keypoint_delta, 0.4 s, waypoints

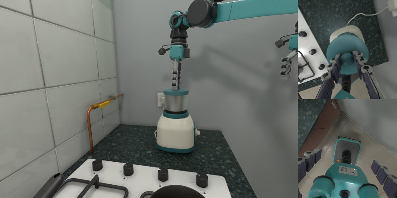R 566 60 573, 0 100 0, 98 0 19, 116. L 116 78 652, -5 100 2, 40 0 91, 30. Camera 361, -1 20 98, 100 3 0

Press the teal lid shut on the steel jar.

R498500501 L500499500512501526489501475
